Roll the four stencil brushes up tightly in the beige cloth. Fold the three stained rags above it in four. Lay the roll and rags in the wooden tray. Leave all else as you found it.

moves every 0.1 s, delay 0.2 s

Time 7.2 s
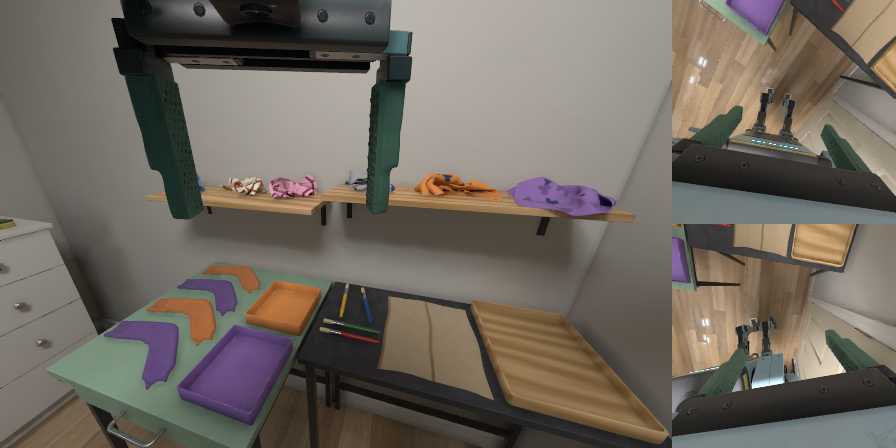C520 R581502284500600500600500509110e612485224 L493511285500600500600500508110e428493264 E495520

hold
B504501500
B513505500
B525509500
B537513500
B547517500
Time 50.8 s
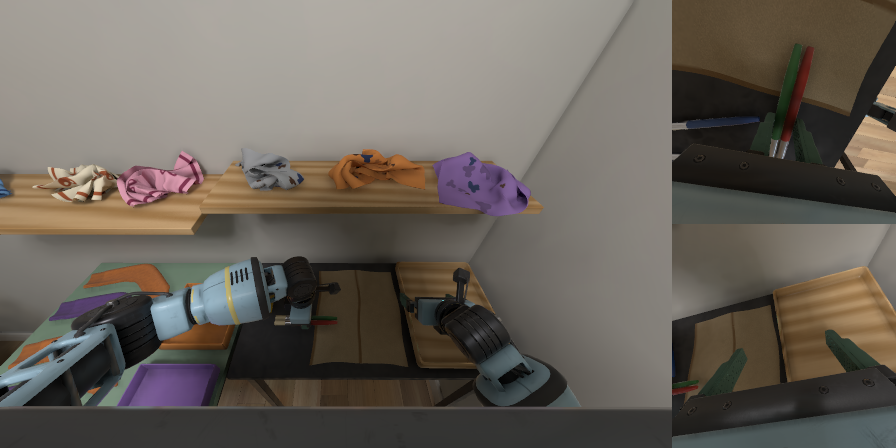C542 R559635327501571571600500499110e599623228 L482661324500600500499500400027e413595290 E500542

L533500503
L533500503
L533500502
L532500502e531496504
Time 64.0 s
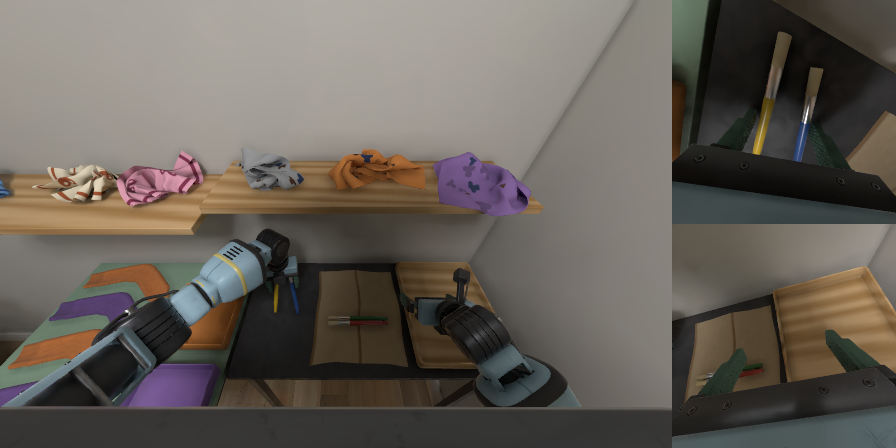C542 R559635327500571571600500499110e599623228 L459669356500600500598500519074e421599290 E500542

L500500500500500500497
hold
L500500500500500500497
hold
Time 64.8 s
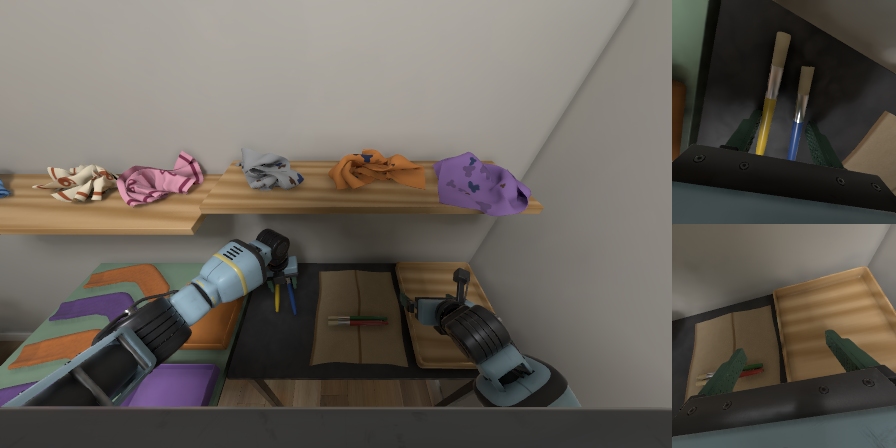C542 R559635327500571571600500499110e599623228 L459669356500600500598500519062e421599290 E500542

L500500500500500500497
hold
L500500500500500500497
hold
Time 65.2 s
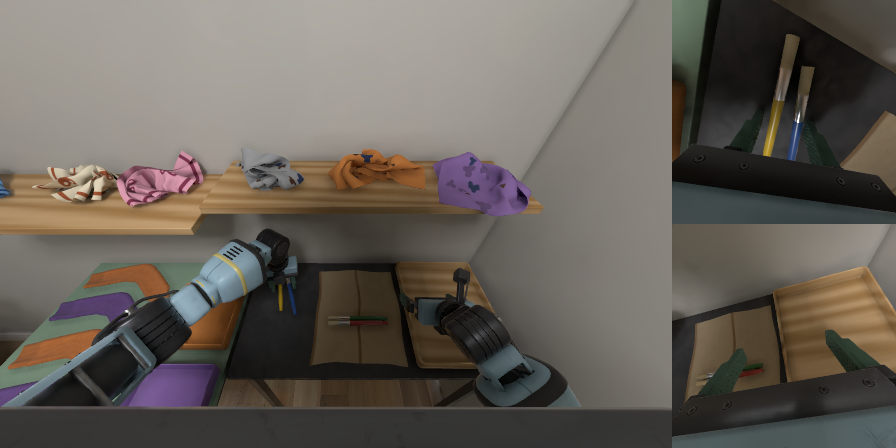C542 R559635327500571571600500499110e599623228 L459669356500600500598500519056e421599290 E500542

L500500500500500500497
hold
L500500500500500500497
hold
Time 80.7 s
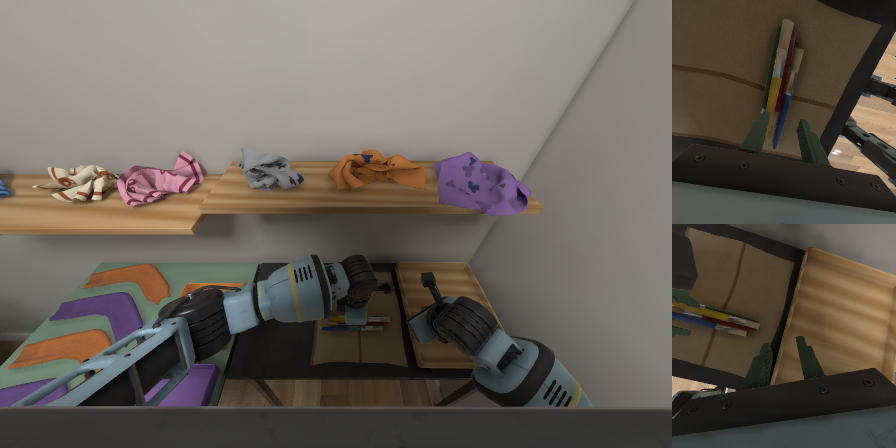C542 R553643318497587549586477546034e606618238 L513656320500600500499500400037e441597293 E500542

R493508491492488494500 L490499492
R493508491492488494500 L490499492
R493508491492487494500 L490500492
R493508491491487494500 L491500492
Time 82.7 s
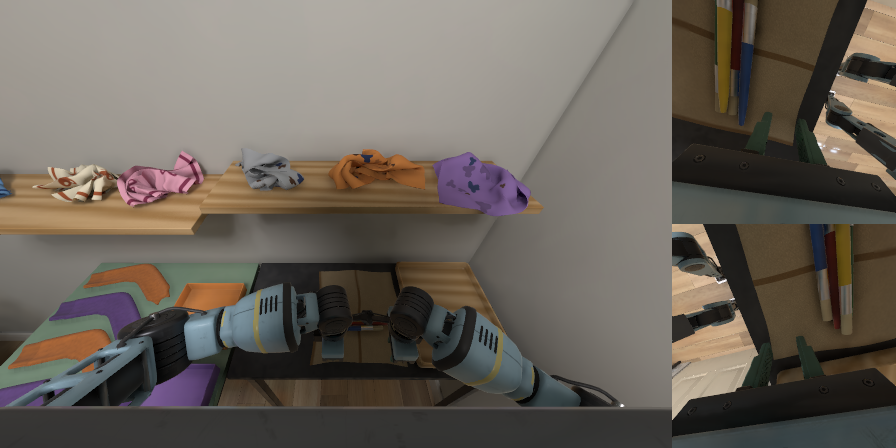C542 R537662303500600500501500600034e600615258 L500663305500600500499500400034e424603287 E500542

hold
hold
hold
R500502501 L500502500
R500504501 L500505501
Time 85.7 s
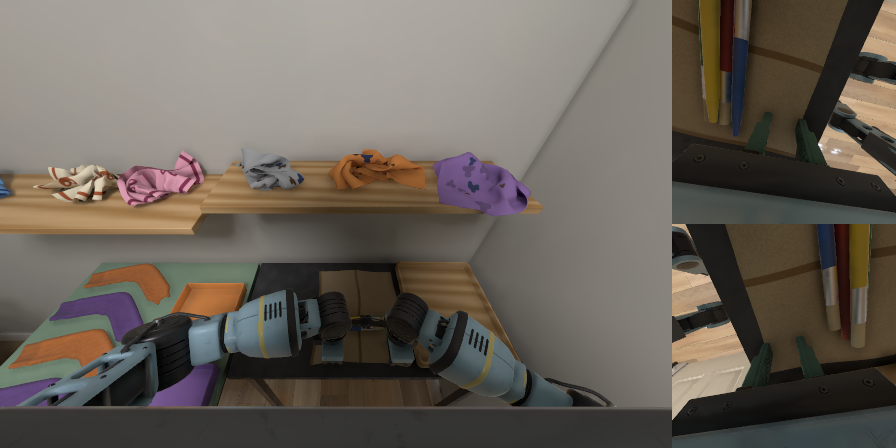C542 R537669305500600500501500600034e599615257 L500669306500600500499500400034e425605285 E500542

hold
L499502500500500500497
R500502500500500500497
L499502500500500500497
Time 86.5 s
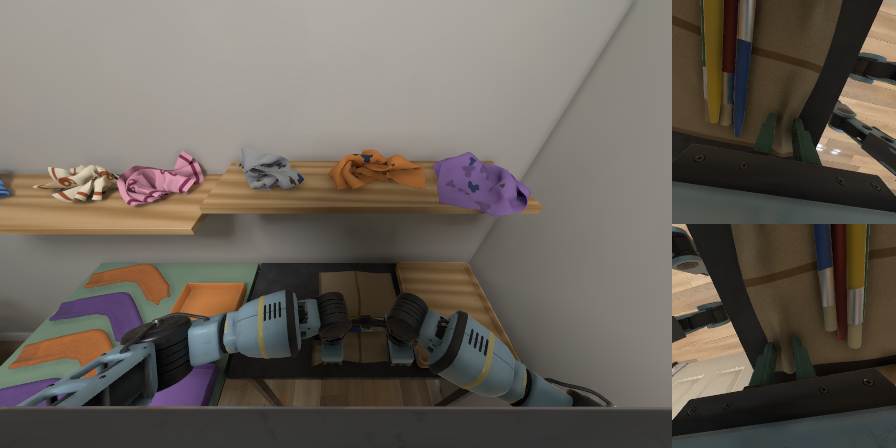C542 R537669304500600500501500600023e599615257 L500669305501600500499500400022e425605285 E500542

R500503500500500500497
L499503500500500500497
R501502500500500500497
L499502500500500501497
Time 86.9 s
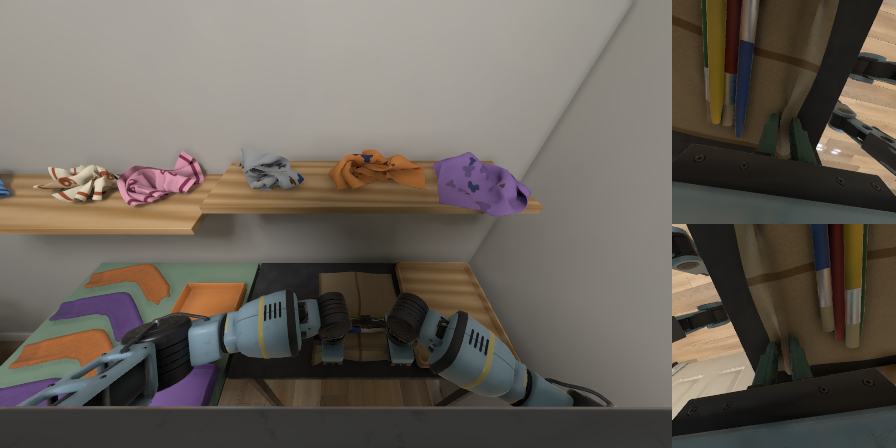C542 R537669304500600500501500600017e599615257 L500669305501600500499500400017e425605285 E500542

R500503500500500500497
L500503501500500500497
R501502500500500500497
L499503500500500500497
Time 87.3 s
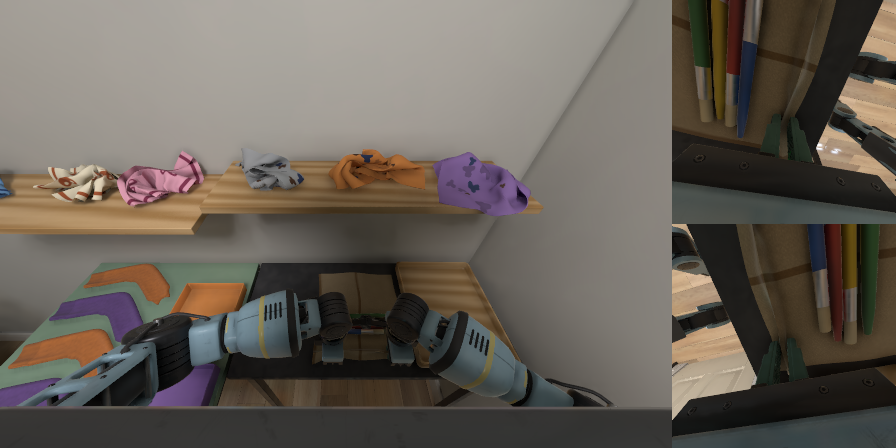C542 R537669304500600500501500600011e599615257 L500669305500600500499500400011e425605285 E500542

R501503500500500500497
L499502500
hold
R501502500 L499503500
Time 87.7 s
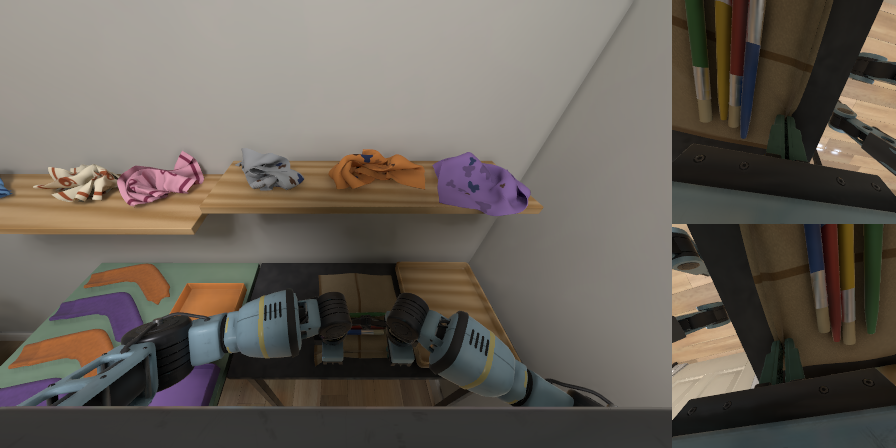C542 R537669304499600500501500600005e599615257 L500669306501600500499500400002e425605285 E500542

hold
R501503500500500499508
hold
R501503500500500500508
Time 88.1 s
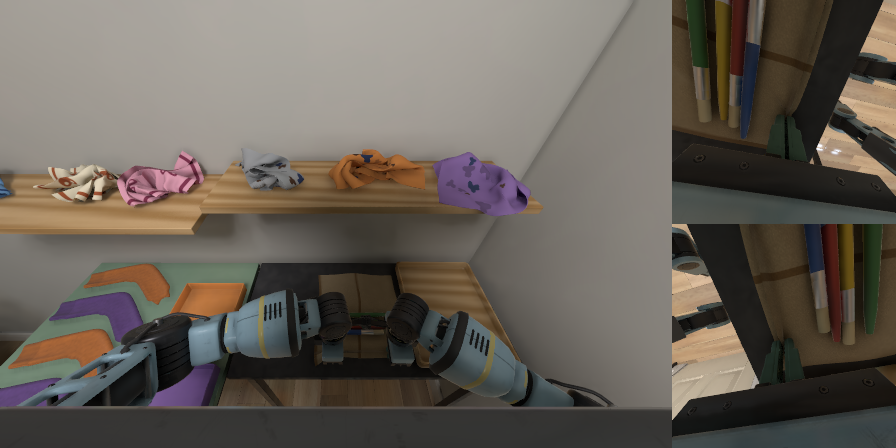C542 R537669304500600500501500600005e599615257 L500669306501600500499500400002e425605285 E500542

hold
hold
R501502500 L499502500
hold
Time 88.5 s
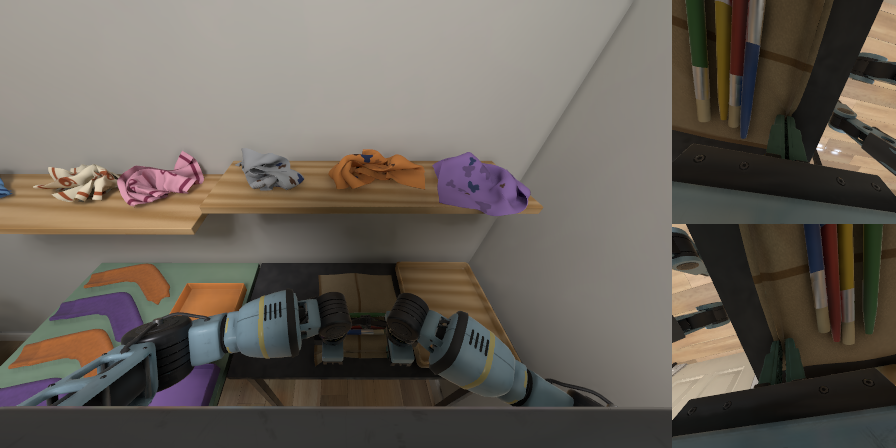C542 R537669305500600500501500600007e599615257 L500669306501600500499500400002e425605285 E500542

R501503500 L499503500
hold
hold
hold
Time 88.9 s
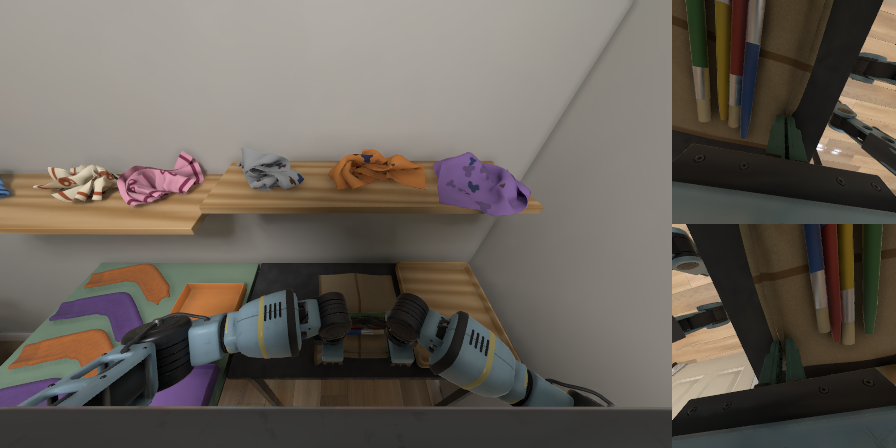C542 R537669305500600500501500600007e599615257 L500669306501600500499500400002e425605285 E500542

R501502500
hold
R501503500 L499502500
hold
L499503500
hold
R501502500
hold
R501503500
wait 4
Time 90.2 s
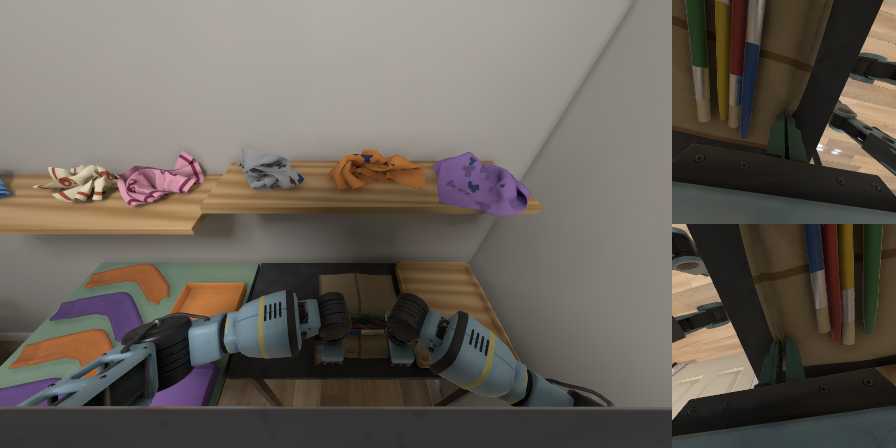C542 R537669305500600500501500600007e599615257 L500669306501600500499500400002e425605285 E500542

hold
hold
hold
hold
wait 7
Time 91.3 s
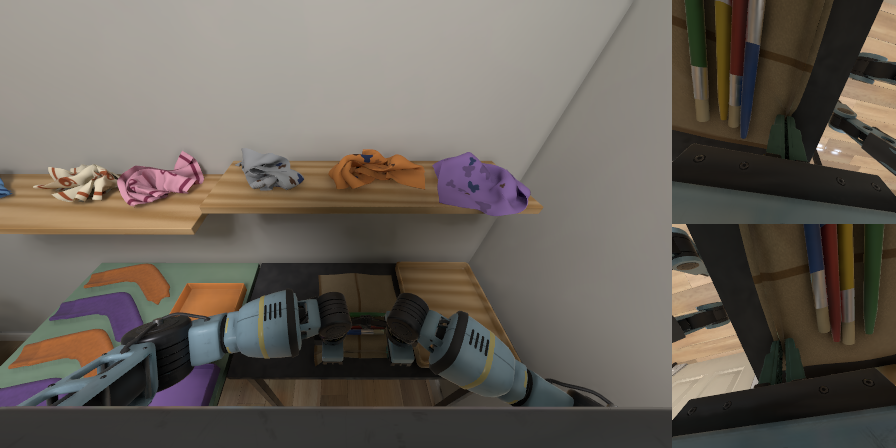C542 R537669305500600500501500600007e599615257 L500669306501600500499500400002e425605285 E500542

hold
hold
hold
hold
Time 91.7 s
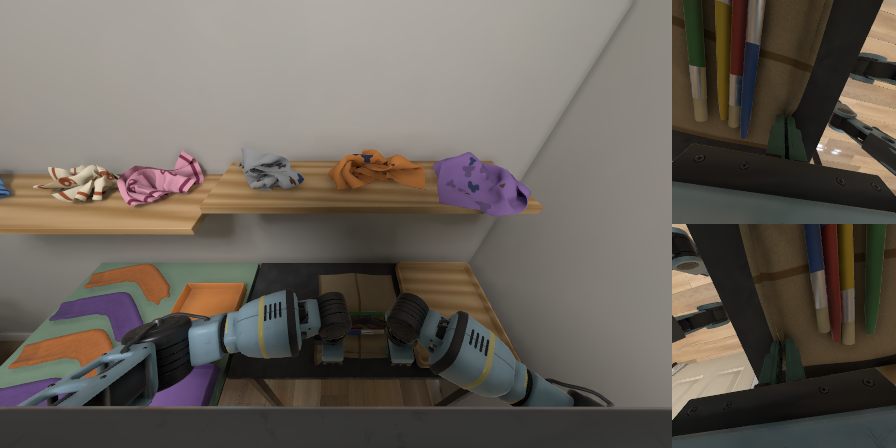C542 R537669305500600500501500600007e599615257 L500669306501600500499500400002e425605285 E500542

R501500500 L499500501
R501498501 L499498501
R501494503 L499494503500500501500
R501490504499500499500 L499491504499500501500
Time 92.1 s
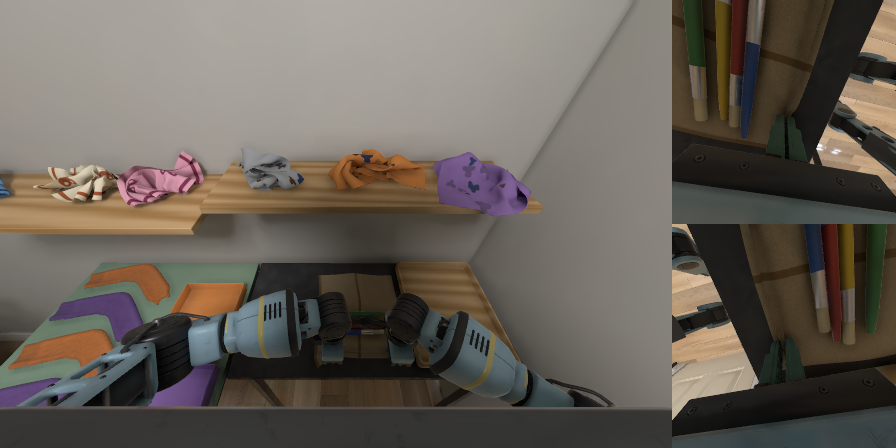C542 R537669304500600500501500600007e599615257 L500669305501600500499500400002e425605285 E500542

R501490505498500499500 L499490504498500501500
R500491505497500500500 L499491504497500500500
R500491506497501500500 L499492506497500500500
R500492506496500500500 L499492507496500500500
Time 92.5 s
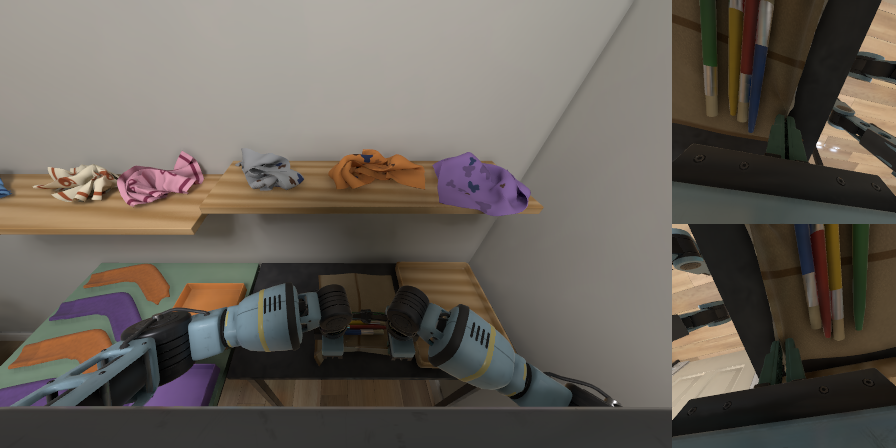C542 R537665306500600499501501600007e599615259 L500665307500600498499498400002e425603287 E500542

R500493507496500500500 L500492507496500500500
R501493508496500500500 L500493507496500500500
R501495508495500500500 L500495508495500501500
R500496509495500499500 L500496509495500501500
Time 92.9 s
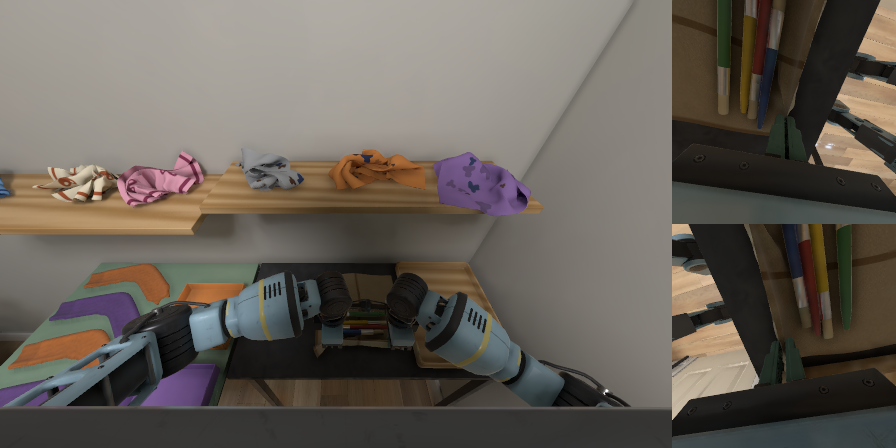C542 R537661309500600493501507600007e597613263 L500661310500600493499493400002e426601289 E500542

R500497509495500499500 L500497510495500500500
R500497509495500500500 L499497509496500500500
R500497507496500500500 L499497507496500500500
R500497505498500500500e500494508 L500498505
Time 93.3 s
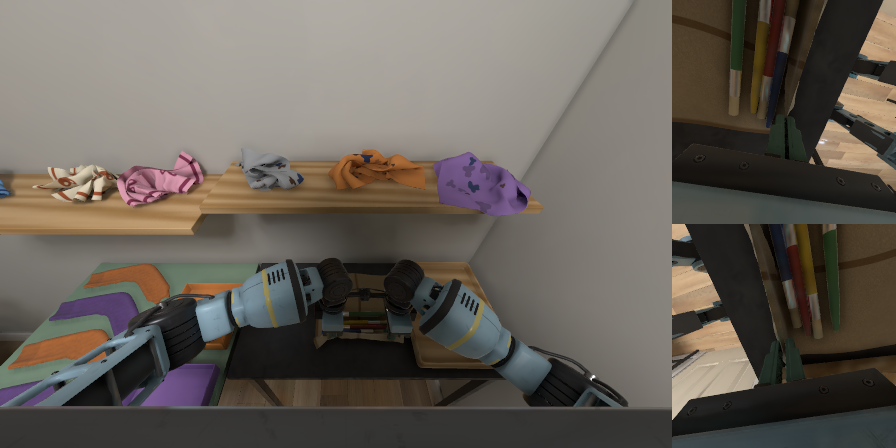C542 R538659313501599486501514599007e594612268 L500659314500599485499485401002e429599291 E500542

R501499503499500500500 L500499502499500500500
hold
hold
hold
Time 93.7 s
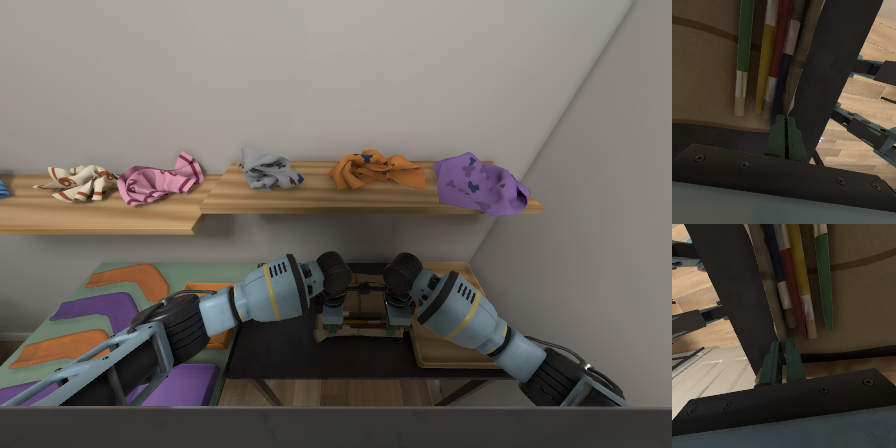C542 R538659315500598482501518598007e593610271 L500658316500598482499482402002e430598292 E500542

hold
hold
hold
hold
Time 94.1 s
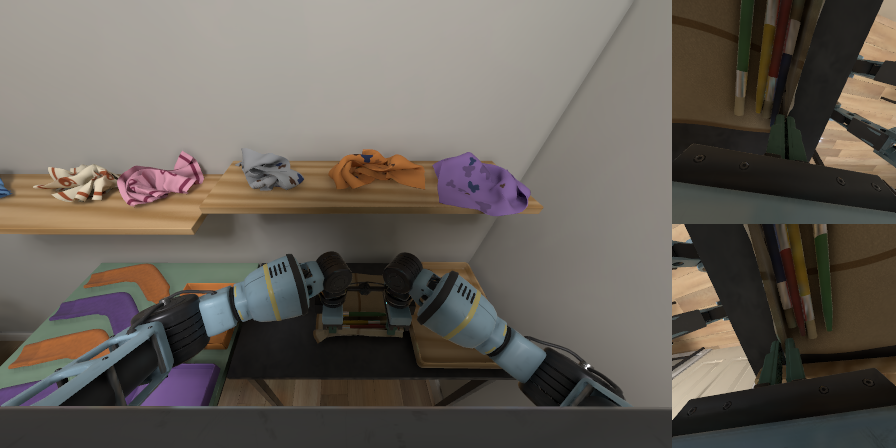C542 R538658315500598482501518598007e593610271 L500658316500598483499483402002e430598292 E500542

hold
hold
hold
hold
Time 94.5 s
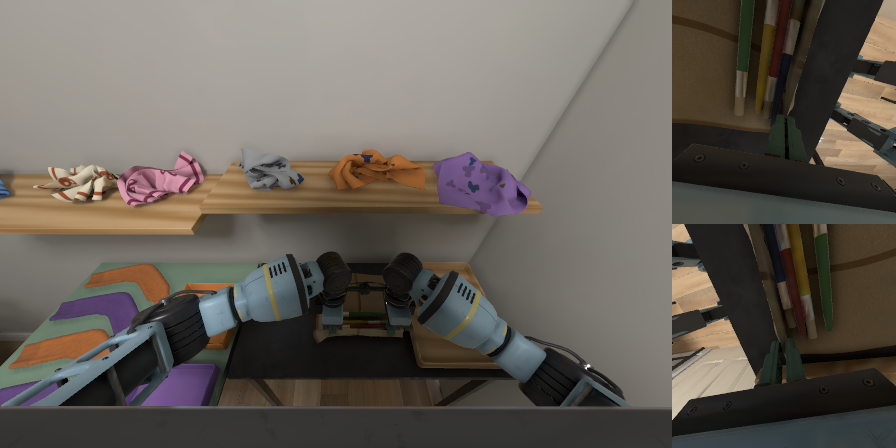C542 R538659315500598482501518598007e593610271 L500658316500598483499483402002e430598292 E500542

hold
hold
hold
hold
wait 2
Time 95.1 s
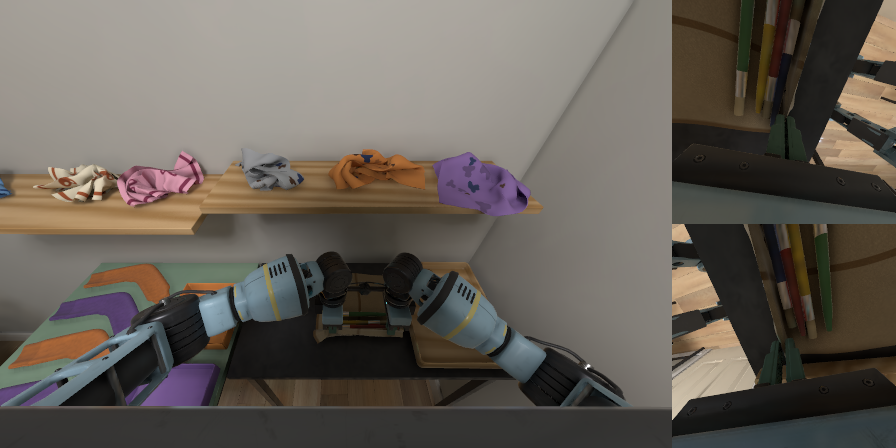C542 R538659315500598482501518598007e593610271 L500658316500598483499483402002e430598292 E500542

hold
hold
hold
hold
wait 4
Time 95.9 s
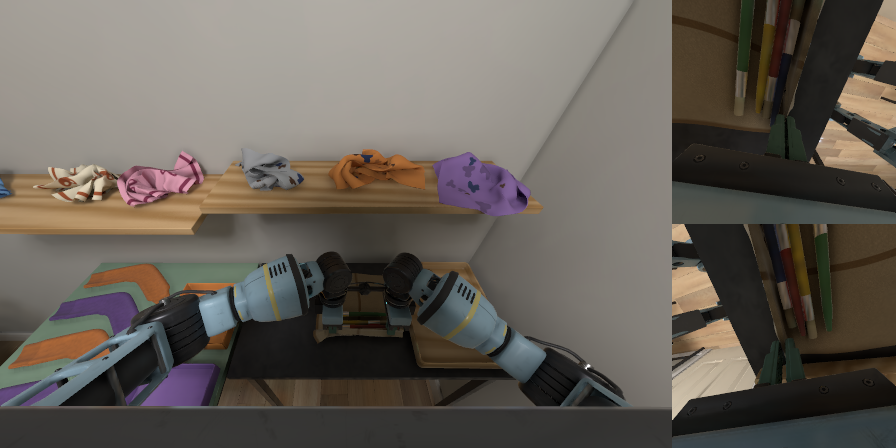C542 R538659315500598482501518598007e593610271 L500658316500598483499483402002e430598292 E500542

hold
hold
R500500501499500500500 L500500502499500500500
R500501503498500500500 L500501504498500500500
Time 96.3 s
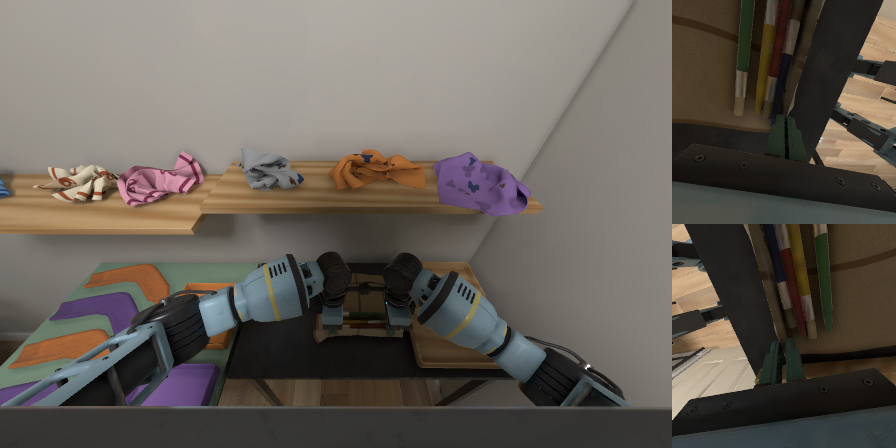C542 R538659315500598482501518598007e593610271 L500658316500598483499483402002e430598292 E500542

R500502506497500500500 L500502506496500500500
R500503507496500500500e496494511 L500502507495500500500
R500502507495500500500e497491513 L500502507495500500500
R500502508495500500500e496492512 L500503507496500500500
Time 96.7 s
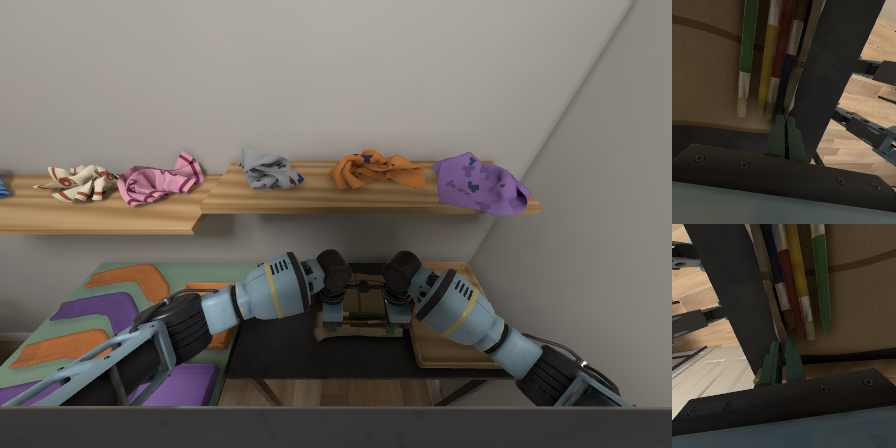C542 R538659317500598480501520598007e592610273 L500659318500598479499479402002e432598292 E500542

R499503508496500500500e493494510 L501503507496500500500
R499503507496500500500 L501503508495500501500
R500502508496500500500 L500502508495500500500
R500504507495500500500 L500503507496500500500
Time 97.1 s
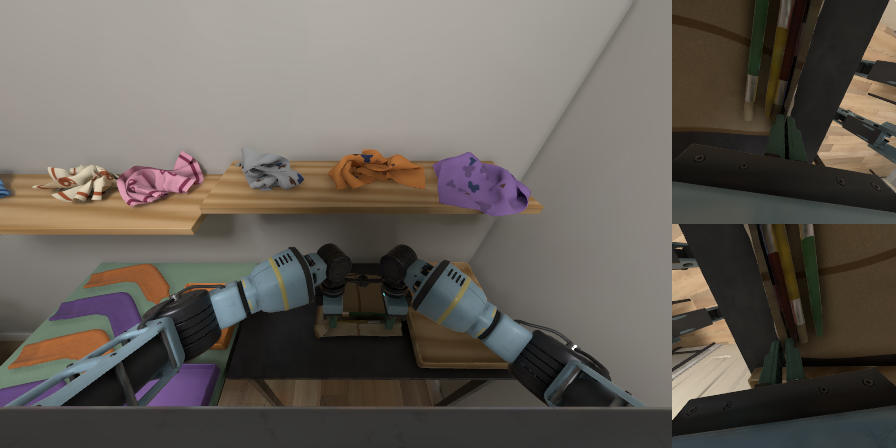C542 R537660320500596473501527596007e590606278 L500660320500596473499473404002e436597293 E500542

R500504507495500500500 L500504507496500500500
R500504507495500500500 L500504507495500500500
R500504507496500500500 L500504507495500500500
R500503507496500500500 L500503507496500500500
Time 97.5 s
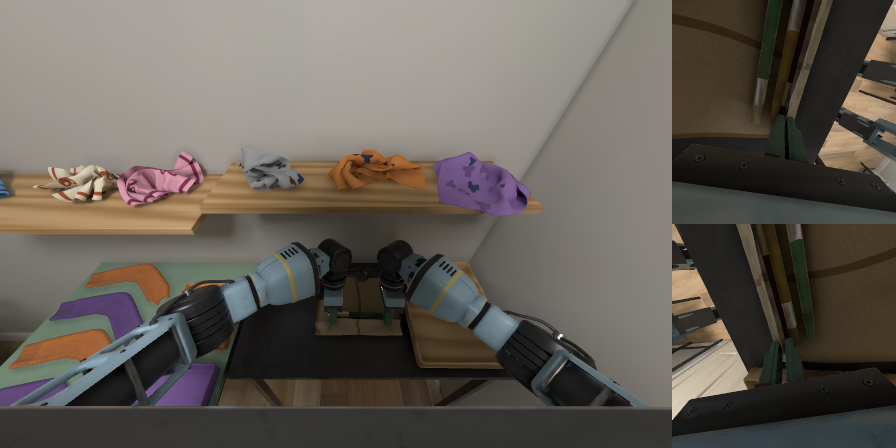C542 R537662323500594466501534594007e585605281 L500662324499594466499466406002e442595295 E500542

R500503507497500500500 L500503508497500500500
R500503507498500500500 L500503508498500500500
R500503506498500500500 L500502506498500500500
R500502504 L500501504
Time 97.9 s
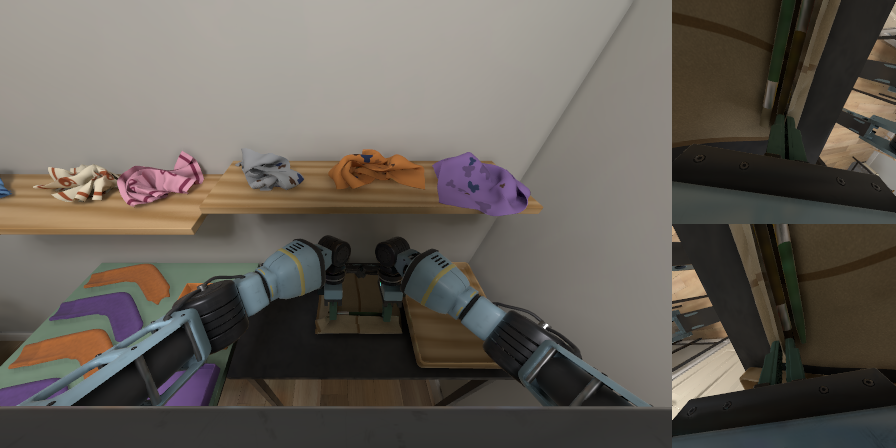C542 R537663326500592460501540592007e581603285 L500663327499591459499459409002e449592295 E500542

R500501503
R500500501500500500500
hold
hold
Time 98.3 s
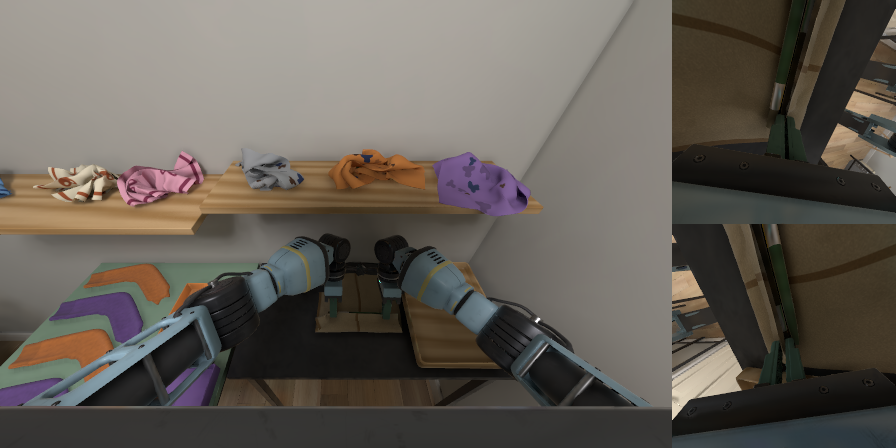C542 R537664328500591458501542591007e578602287 L500664329499591458499458409002e453591296 E500542

hold
hold
hold
hold
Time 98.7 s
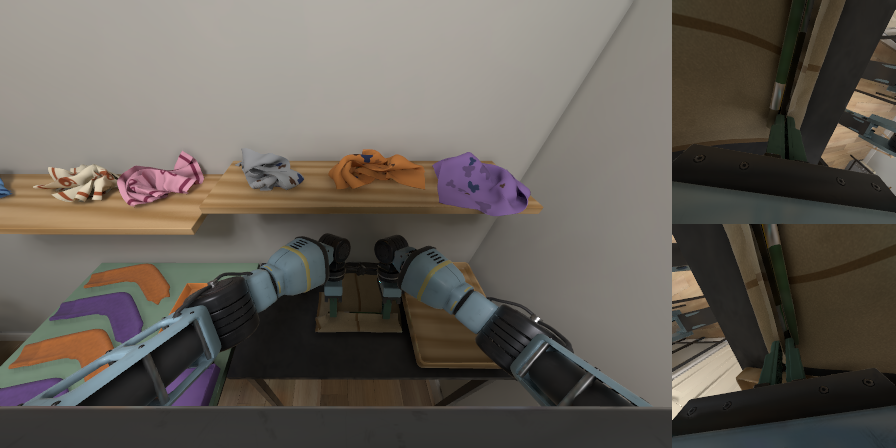C542 R537664328500591458501542591007e578602287 L500664329499591458499458409002e453591296 E500542

hold
L500501500499500500500
hold
hold
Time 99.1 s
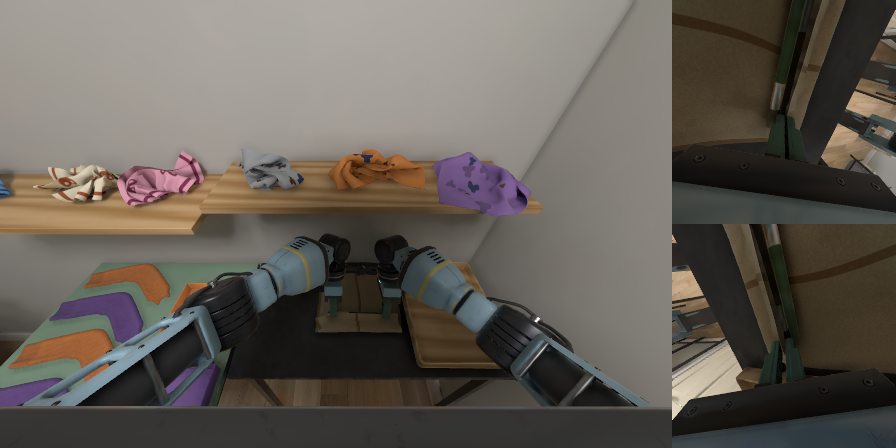C542 R537664328500591458501542591007e578602287 L500664329499591458499458409002e453591296 E500542

hold
hold
hold
hold
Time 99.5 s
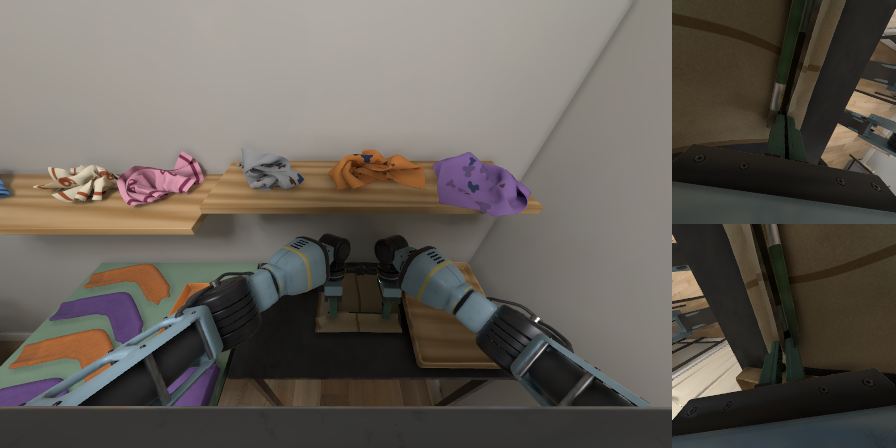C542 R537664328500591458501542591007e578602287 L500664329499590457499457410002e454590296 E500542

hold
hold
hold
hold
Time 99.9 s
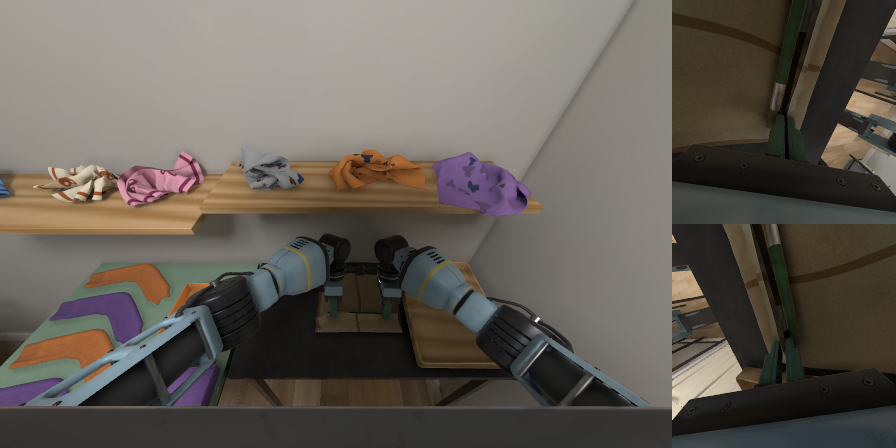C542 R537664328500591458501542591007e578602287 L500664329499590457499457410002e454590296 E500542

hold
hold
hold
hold
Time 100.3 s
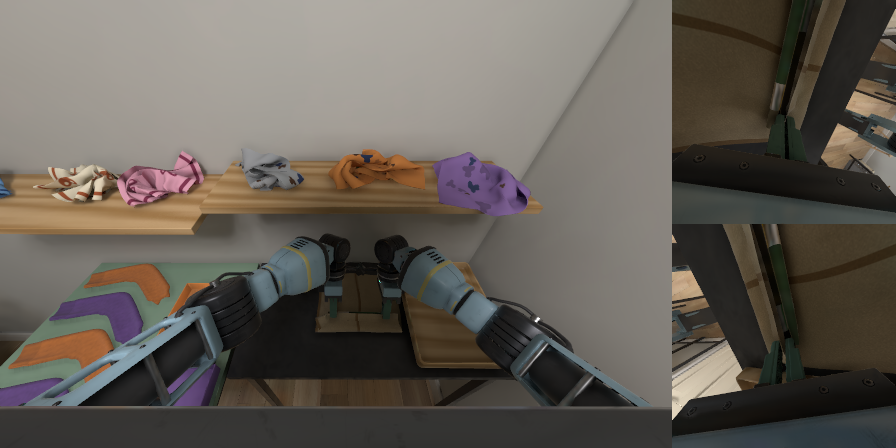C542 R537664328500591458501542591007e578602287 L500664329499590457499457410002e454590296 E500542

hold
hold
hold
hold
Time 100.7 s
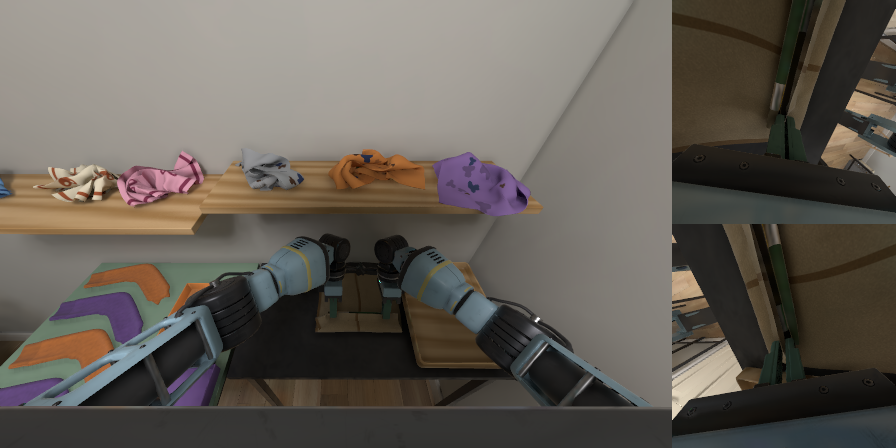C542 R537664328500591458501542591007e578602287 L500664329499590457499457410002e454590296 E500542

hold
hold
hold
hold
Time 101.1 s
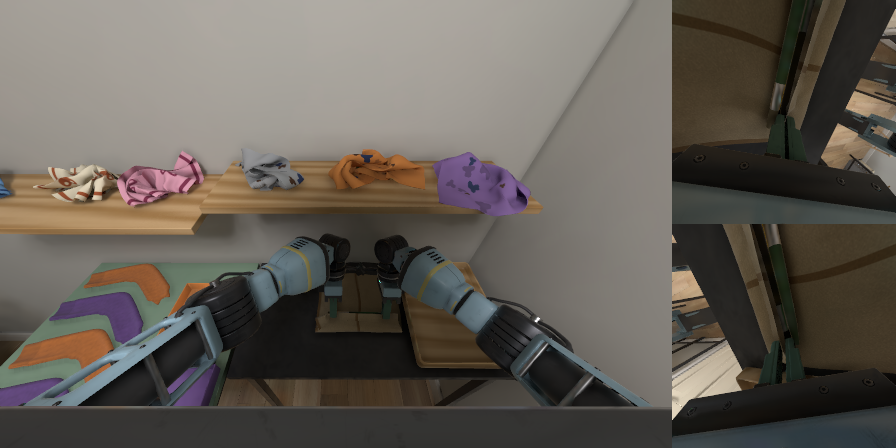C542 R537664328500591458501542591007e578602287 L500664329499590457499457410002e454590296 E500542

hold
hold
hold
hold
hold
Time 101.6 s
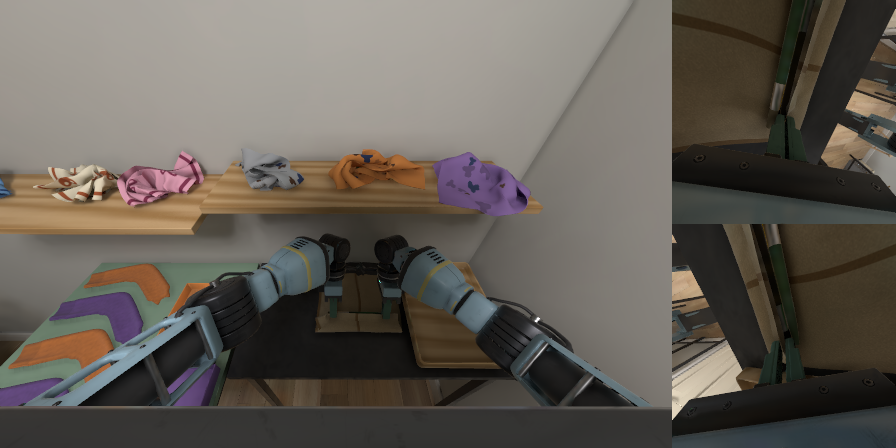C542 R537664328500591458501542591007e578602287 L500664329499590457499457410002e454590296 E500542

hold
hold
hold
hold
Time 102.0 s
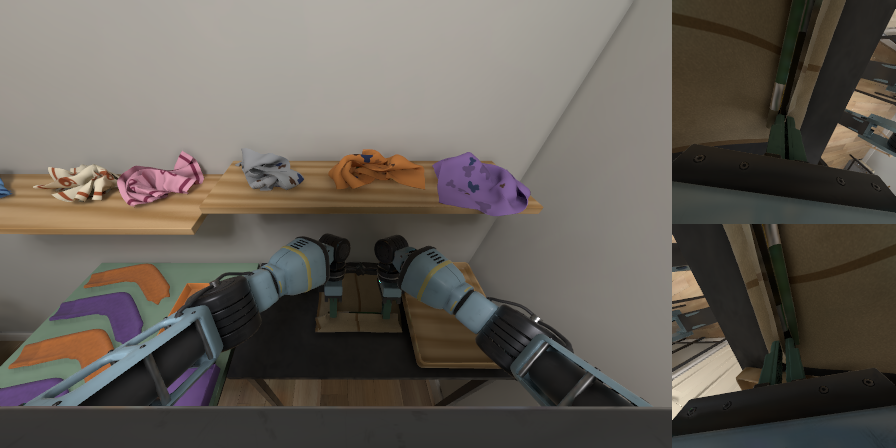C542 R537664328500591458501542591007e578602287 L500664329499590457499457410002e454590296 E500542

hold
hold
hold
hold
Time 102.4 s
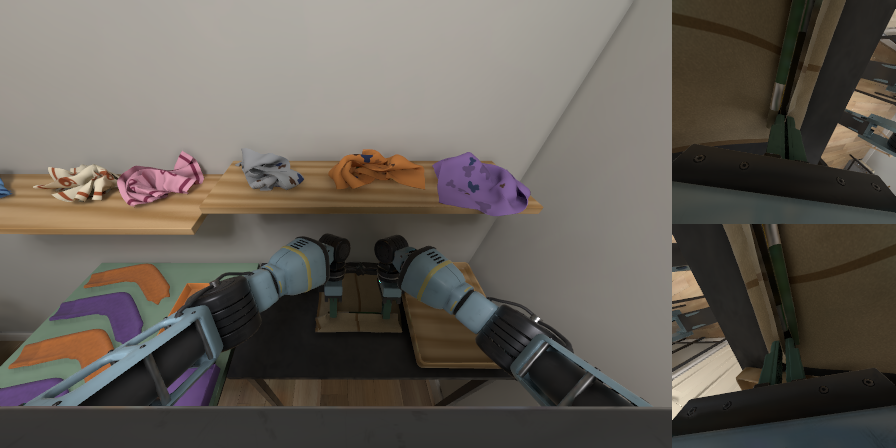C542 R537664328500591458501542591007e578602287 L500664329499590457499457410002e454590296 E500542

hold
hold
hold
hold
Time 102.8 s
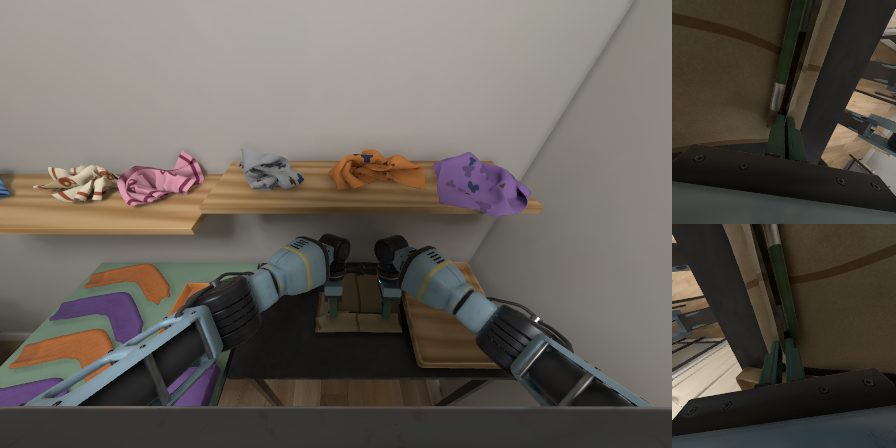C542 R537664328500591458501542591007e578602287 L500664329499590457499457410002e454590296 E500542

hold
hold
hold
R500499501500500500513 L500499501500500500518
